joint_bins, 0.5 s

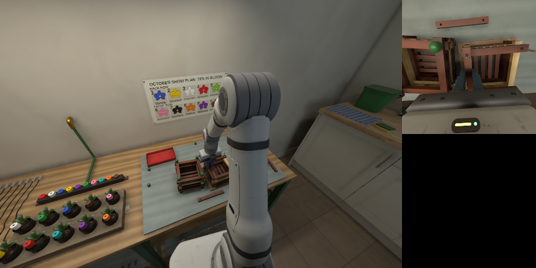R joints 3 20 125 0 36 -12, 477 -25 114, 0 0 -100, 15 -99 0, 15. Torso joints 502. Camera 8 131 726, 77 -17 -62, -22 -98 0

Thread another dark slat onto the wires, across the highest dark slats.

128 129 128 128 127 128 67 128
